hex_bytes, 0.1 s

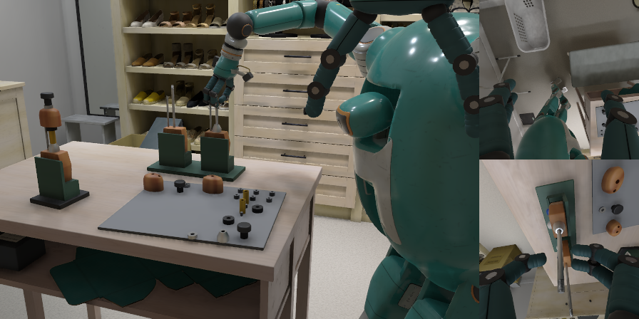R -68 251 1301, -29 95 14, -45 0 -89, 33, tips 0 -26 129, 12 25 130, -12 24 130. L 142 85 417, 1 100 0, -87 1 49, 126, tips 0 75 145, 12 -74 147, -12 -74 147. Base. Camera 466, 0 31 95, 100 0 0

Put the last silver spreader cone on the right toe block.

7E77FE78C8008E47FFBD5800800800800800800800800800800800800800800800000800800800800800800800800800800800800
